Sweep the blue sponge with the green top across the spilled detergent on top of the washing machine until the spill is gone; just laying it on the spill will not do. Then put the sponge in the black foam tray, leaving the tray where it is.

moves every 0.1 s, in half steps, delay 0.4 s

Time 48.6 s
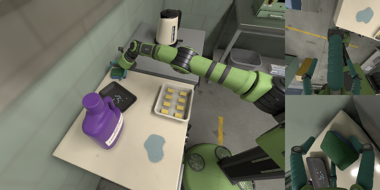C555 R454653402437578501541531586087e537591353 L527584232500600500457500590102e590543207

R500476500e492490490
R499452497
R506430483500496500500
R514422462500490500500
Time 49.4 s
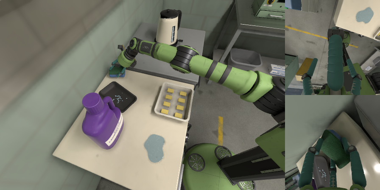C555 R454647401437578501540532586057e535584350 L526584232500600500457500590102e590543207

R565500359500452500500
R567502356498450499500
R567502356498450499500
R567502356498448499500
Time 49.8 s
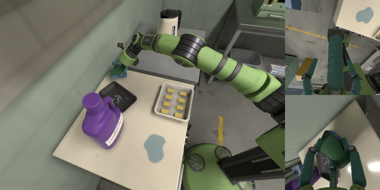C555 R459640390437578493529531591057e535571343 L527584232500600500457500590102e590543207

R567502356498450499500
R567504356499450497500
R568504354499450497500
R568504354499450497500
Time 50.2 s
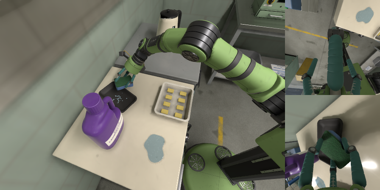C555 R469640370441577478506531595057e537558334 L527584232500600500457500590102e590543207

R570504355500450500500e519460451
R569502357500450500500
R570502358500450500500
R569502359498450499500
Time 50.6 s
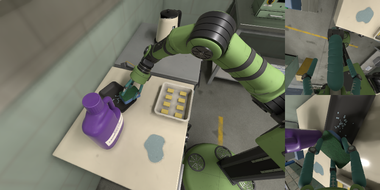C555 R479641349448578464482531593057e539550326 L527584232500600500457500590102e590543207

R569502359498450499500
R566504364498450499500
R558518385498458499500
R546532408498468499500e493510455
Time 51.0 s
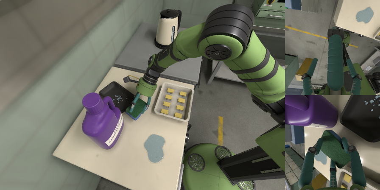C555 R489641327458578453460531586057e542544318 L527584232500600500457500590102e590543207

R531548444498480499500e476530459
R517552468e469542459
R506542487
R502526497500498500500
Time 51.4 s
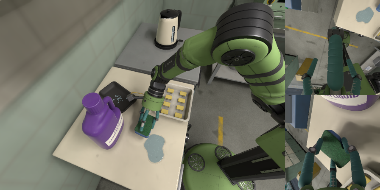C555 R499641307472578444439531573057e545541309 L527584232500600500457500590102e590543207

hold
R500502500
hold
hold
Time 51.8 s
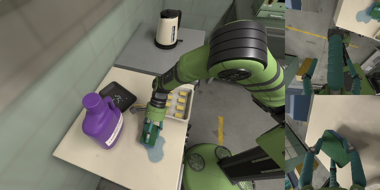C555 R503648300477578441434532568057e541546304 L526584232500600500457500590102e590543207

R500516500e490516486
R503530499e482532477
R507532497e481536469
R509522496e487528468
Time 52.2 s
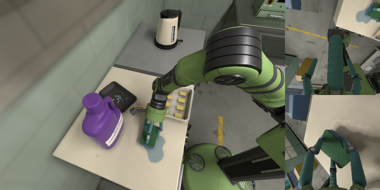C555 R503650300477577441433532567057e540547303 L527584232500600500457500590102e590543207

R513510494e495518471
R518504495e499512471
R519502493
R519502493
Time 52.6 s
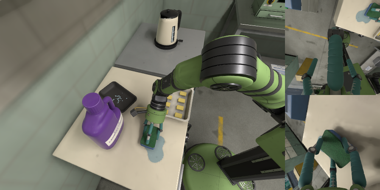C555 R503653299477578441433532567057e538551301 L527584232500600500457500590102e590543207

R519502493
R519502493
R519502493
R519502493
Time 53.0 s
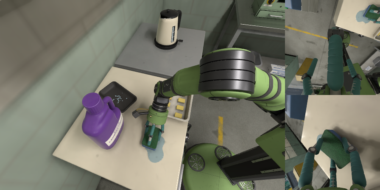C555 R505654298477578441433531567057e538553296 L527584232500600500457500590102e590543207

R519502493
R517502492
R517502492
R519502493
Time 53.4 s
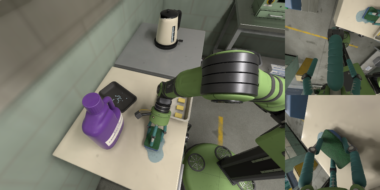C555 R507654298477578441433531568057e538552295 L527584232500600500457500590102e590543207

R519502493
R519502493
R520502491
R518502490
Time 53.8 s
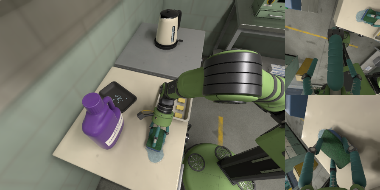C555 R510654297477578441433531568057e539552294 L527584232500600500457500590102e590543207

R518502490
R518502490
R517502492
R519502493
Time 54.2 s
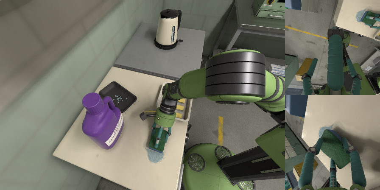C555 R512654296477578441433531568057e540551294 L527584232500600500457500590102e590543207

R520502491
R520502491e503504481
R520502491e501510472
R519502493e500512469
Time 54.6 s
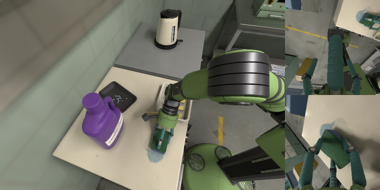C555 R515654295477578441433531568057e540551293 L527584232500600500457500590102e590543207

R519502493e502510475
R519500493e503504483
R519498493e505498489
R516494489e509494486
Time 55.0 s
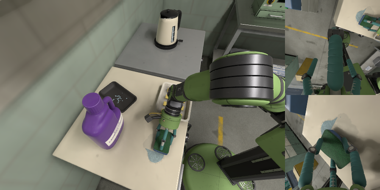C555 R517654294477578441433531568057e541551291 L527584232500600500457500590102e590543207

R508484472e520500456
R498476451e537496434
R486478425e548494419
R480488412
